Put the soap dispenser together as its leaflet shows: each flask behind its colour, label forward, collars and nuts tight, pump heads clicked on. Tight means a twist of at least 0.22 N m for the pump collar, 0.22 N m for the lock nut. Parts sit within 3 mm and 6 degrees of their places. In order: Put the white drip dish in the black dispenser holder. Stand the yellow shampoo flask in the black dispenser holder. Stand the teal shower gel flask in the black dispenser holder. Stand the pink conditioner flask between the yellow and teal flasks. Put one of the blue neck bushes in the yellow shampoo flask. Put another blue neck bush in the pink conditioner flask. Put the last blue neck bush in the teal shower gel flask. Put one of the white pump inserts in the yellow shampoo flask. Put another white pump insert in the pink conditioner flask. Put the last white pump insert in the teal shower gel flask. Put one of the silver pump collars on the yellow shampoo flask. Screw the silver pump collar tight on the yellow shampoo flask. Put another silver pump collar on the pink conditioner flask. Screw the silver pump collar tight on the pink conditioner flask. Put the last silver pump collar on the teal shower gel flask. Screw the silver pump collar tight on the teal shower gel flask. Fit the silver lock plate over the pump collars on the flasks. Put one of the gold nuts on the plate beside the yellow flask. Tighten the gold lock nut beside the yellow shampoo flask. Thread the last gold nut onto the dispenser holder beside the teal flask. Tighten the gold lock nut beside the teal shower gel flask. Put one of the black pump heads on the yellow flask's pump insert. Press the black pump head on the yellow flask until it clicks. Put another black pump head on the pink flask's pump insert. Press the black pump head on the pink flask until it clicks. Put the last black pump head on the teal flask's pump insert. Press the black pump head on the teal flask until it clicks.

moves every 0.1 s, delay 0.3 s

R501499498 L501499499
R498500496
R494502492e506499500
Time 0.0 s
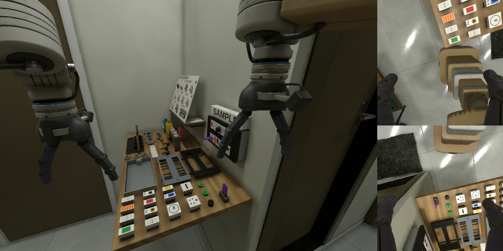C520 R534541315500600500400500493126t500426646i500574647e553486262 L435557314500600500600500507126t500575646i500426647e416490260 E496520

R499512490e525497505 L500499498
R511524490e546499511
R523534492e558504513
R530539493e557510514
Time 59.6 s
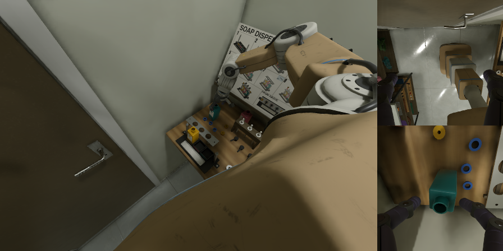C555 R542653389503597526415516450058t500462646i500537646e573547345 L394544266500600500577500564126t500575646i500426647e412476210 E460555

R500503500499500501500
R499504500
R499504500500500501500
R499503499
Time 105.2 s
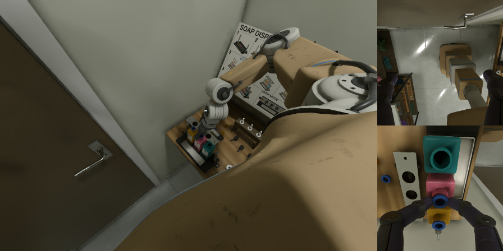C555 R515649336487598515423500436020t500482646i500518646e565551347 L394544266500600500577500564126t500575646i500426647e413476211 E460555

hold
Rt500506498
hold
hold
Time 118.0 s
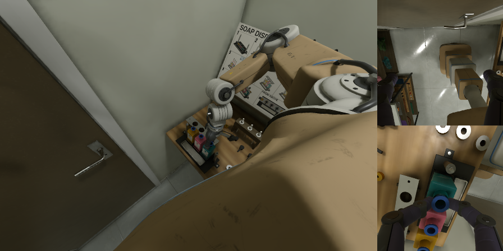C555 R525649325500600500442500418015t500484645i500515645e564550347 L394544266500600500577500564126t500575646i500426647e413476211 E460555

R502501497
R502503497
R500498499
R501498499500500500500
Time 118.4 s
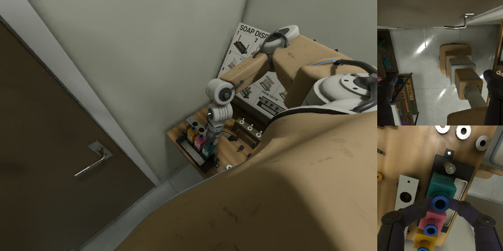C555 R525649325500600500442500418015t500484645i500515645e564550347 L394544266500600500577500564126t500575646i500426647e413476211 E460555

R501499499
hold
hold
hold
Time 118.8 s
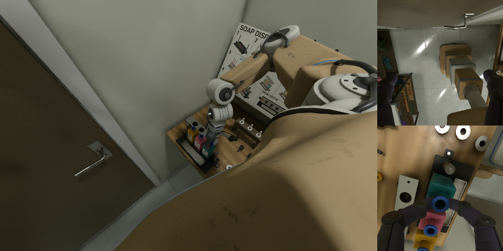C555 R525649324500600500442500418015t500484645i500515645e564550347 L394544266500600500577500564126t500575646i500426647e413476211 E460555

R501497498
R501495498
hold
hold
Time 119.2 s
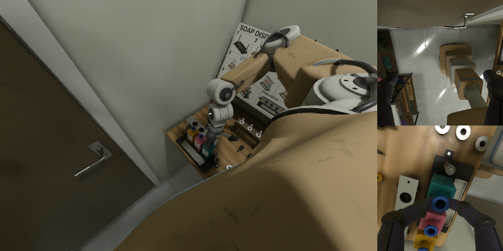C555 R525649324500600500442500418015t500484645i500515645e565550347 L394544266500600500577500564126t500575646i500426647e413476211 E460555

hold
hold
R499501499
R499503499
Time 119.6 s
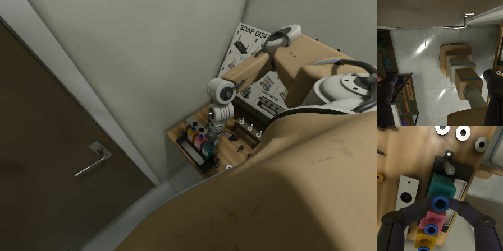C555 R526648324500600500442500418015t500484645i500515645e565549347 L394544266500600500577500564126t500575646i500426647e412476211 E460555

R500503498
R500498498
R500498499t500508497i500491498
hold
